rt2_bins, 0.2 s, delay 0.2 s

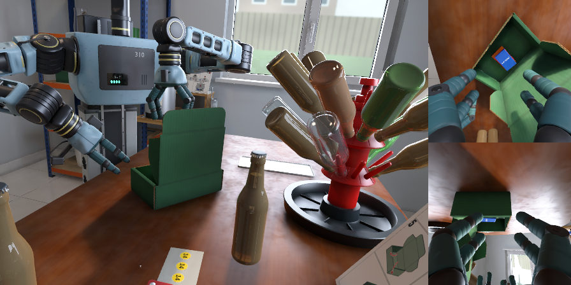R 389 -148 860, -1 71 -70, -100 -2 0, 46, tips 19 -31 131, 19 31 131, -19 31 131, -19 -31 131. L 398 10 974, 7 2 -100, 77 64 7, 67, tips 18 41 131, 19 -41 131, -19 -41 131, -19 42 131. Base. Camera 1085 -387 1136, -74 61 -29, 61 79 7

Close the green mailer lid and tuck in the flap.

0 131 136 122 127 127 126 147 128 128 128 128 128 128 128 128 128 128 128 128 148 118 148 138 111 87 102 128 128 128 128 128 128 128 128 128 128 128 128 128 128 128
